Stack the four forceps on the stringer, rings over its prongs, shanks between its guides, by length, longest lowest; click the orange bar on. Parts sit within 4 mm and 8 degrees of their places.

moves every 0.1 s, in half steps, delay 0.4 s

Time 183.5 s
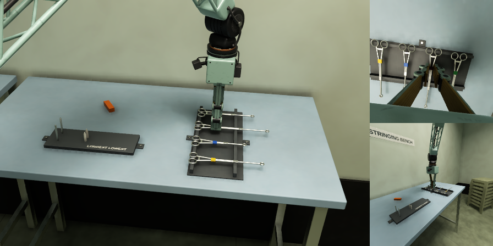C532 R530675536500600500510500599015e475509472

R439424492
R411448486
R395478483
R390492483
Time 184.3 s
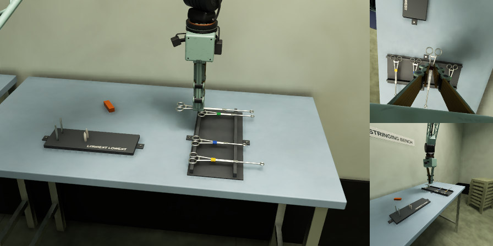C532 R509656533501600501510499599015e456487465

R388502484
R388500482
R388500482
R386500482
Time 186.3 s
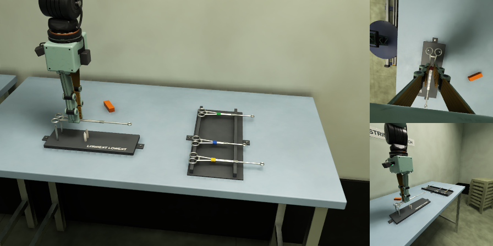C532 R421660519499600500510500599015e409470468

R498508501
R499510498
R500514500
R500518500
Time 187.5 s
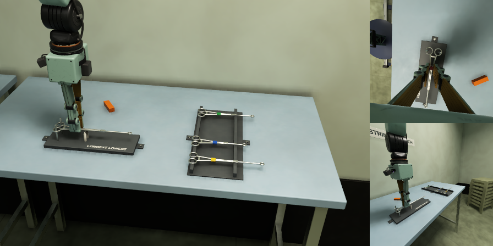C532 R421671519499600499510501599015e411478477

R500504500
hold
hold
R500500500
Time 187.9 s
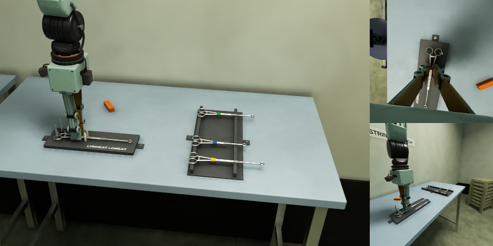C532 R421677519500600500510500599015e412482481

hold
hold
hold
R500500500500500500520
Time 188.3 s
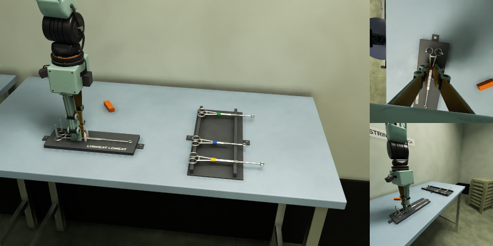C532 R421677519500600500510500599015e412482481

hold
hold
hold
hold
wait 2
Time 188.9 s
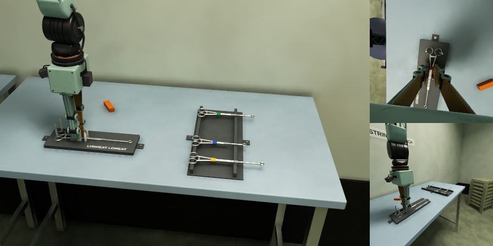C532 R421677519500600500510500599030e412481480

hold
R500484500
R502460499
R512430497
R528414494
R559430486
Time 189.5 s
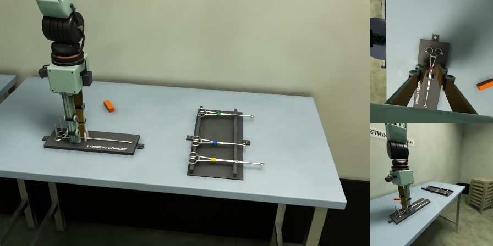C532 R421677519500600500510500599035e412481480

R589460476
R606488474
R611498470
R611502470
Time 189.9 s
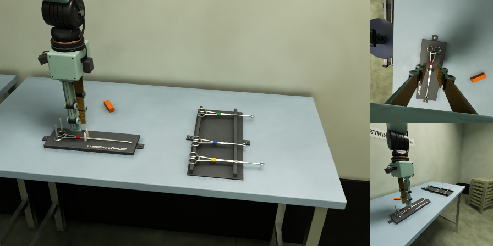C532 R425661518500600501510499599035e413470467

R611504470
R611502470
R611502470
R612502469
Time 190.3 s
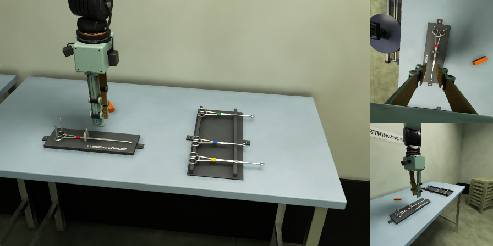C532 R447658513498600500510500599035e429470461

R611502470
R610504468
R611504470
R611502470
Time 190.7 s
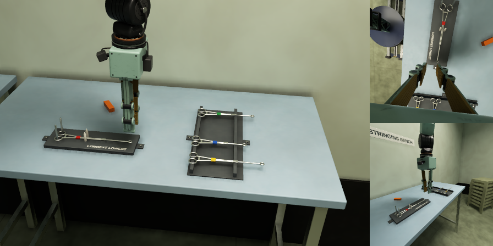C532 R471659506498600500510500599035e443472456

R611502470
R611504470
R609512470
R595528474
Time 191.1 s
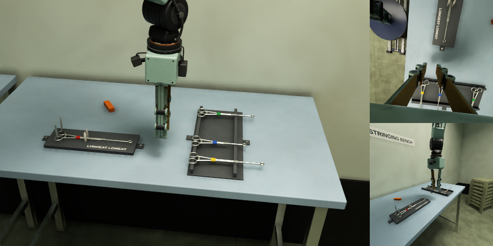C532 R494659500498600500510500599035e457475450

R577542478
R545544489
R517536495
R504520499
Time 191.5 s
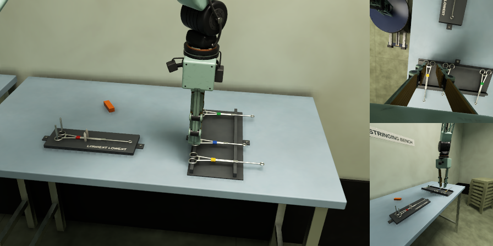C532 R517660494498600500510500599035e470481446

R502508499
hold
hold
R500508500
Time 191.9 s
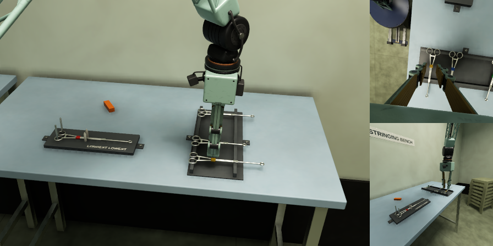C532 R526668492498600500510500599035e476487447

R500516500
R500526500
R499528498
R500522500
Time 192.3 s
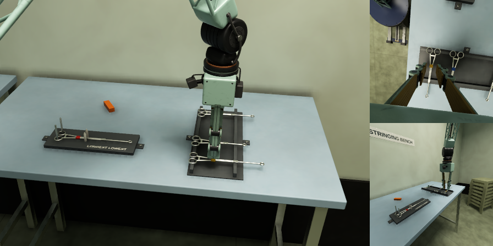C532 R526669492500600500510500599035e476487448

R500516500
hold
hold
hold
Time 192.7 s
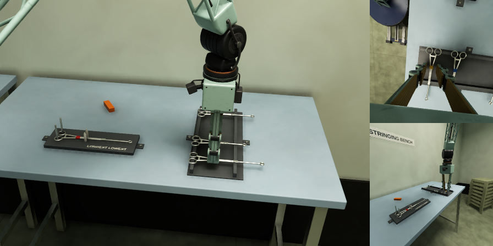C532 R526674491499600500510500599035e478491450

hold
R500500500500500500465
hold
hold
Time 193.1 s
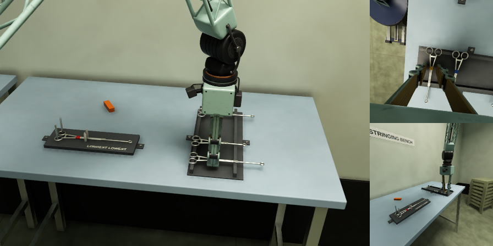C532 R526675492500600500510500599035e479491450

hold
hold
hold
hold
hold
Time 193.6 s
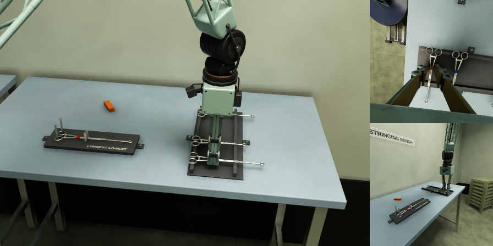C532 R526675492500600500510500599016e479491450

R500484500
R498464501
R486436503
R471420509
R441426514
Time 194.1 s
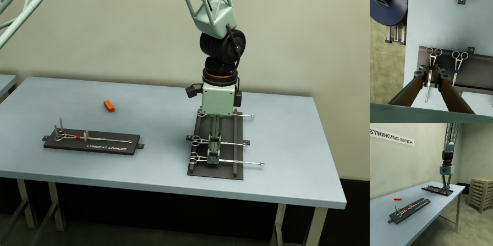C532 R526675492500600500510500599015e478490449

R417448524
R400476529498500501500
R393490529
R391500530
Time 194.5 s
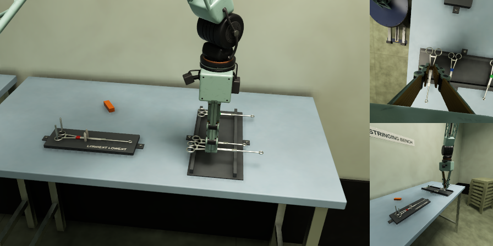C532 R521661493500600501510499599015e468479445

R391502530
R391502530
R391502528
R391500530
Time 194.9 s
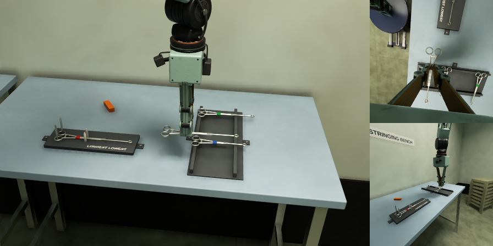C532 R500656499502600500511500599015e454473450

R391500530
R391500530
R391500530
R391502530
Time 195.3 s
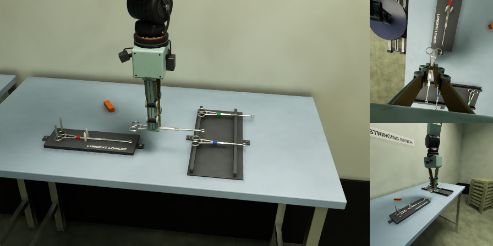C532 R477656505502600500511500599015e440470455

R391502530
R391502530
R392502527
R404508525
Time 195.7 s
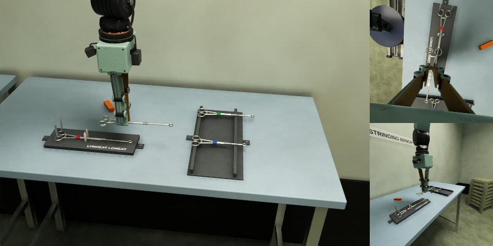C532 R453656511502600500511500599015e426468460

R422516520
R452522515
R477522507
R493514503
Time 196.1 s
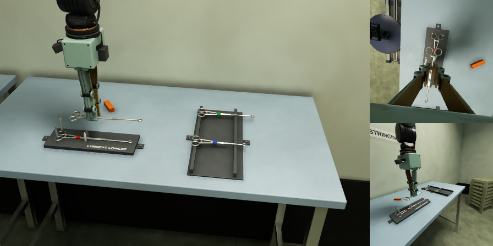C532 R430656517502600500511500599015e412468465

R498506501
hold
hold
R498504501500498500500
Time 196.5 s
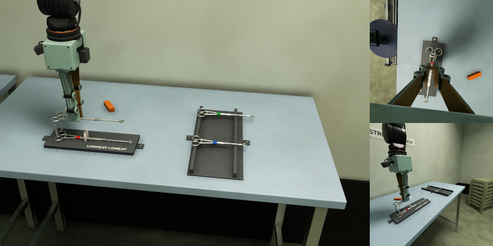C532 R421660519501600500510500599015e409470469

R498510501500496500500
R501512502
R501512502
R500514500
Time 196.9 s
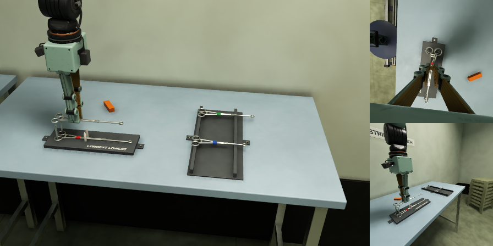C532 R421661519500600500510500599015e409470469

R500518500
R500524500
R500528500
R500530500
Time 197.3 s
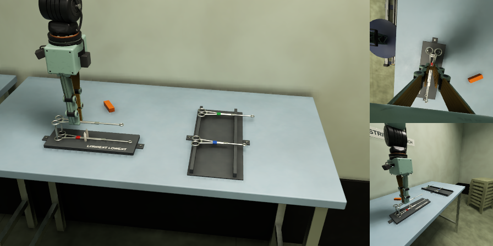C532 R421663520500600500509500600015e410472471

R499530498
R500530500
R500528500
R500520500
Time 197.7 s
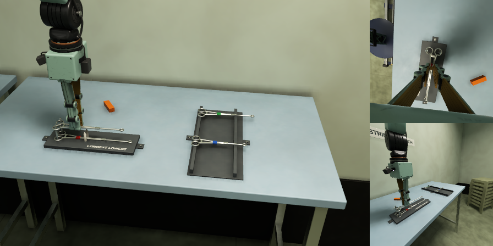C532 R421669520500600500509500600015e411476475

R500512500
R500504500
hold
hold
